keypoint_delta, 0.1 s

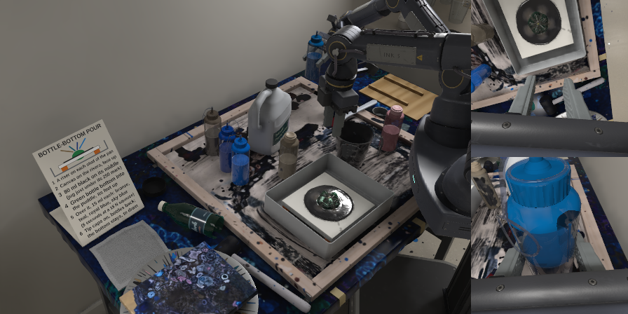R 291 875 1606, -68 41 -60, -66 0 75, 56. L 241 701 949, 0 100 0, 33 0 -94, 35. Base. Camera 1854, 0 64 76, 100 0 0

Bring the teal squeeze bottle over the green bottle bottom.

R500500501497500504504499496 L500500500 B500500500
